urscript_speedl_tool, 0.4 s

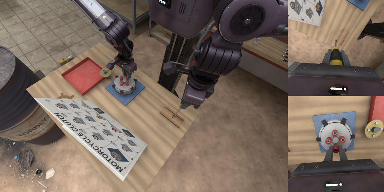R -72 595 449, 0 100 0, -76 0 65, 19. L 158 397 196, 1 100 0, 35 0 93, 29. Base. Camera 1539, 4 88 47, 100 -4 0

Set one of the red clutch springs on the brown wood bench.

speedl(in_tool([-0.011, -0.062, -0.046, 0.00, 0.00, 0.00]), a=5) # right
rq_move(255) # right
speedl(in_tool([0.001, 0.001, 0.000, 0.00, 0.00, 0.00]), a=5) # left
rq_move(254) # left
set_base([0.000, 0.000, 0.000])
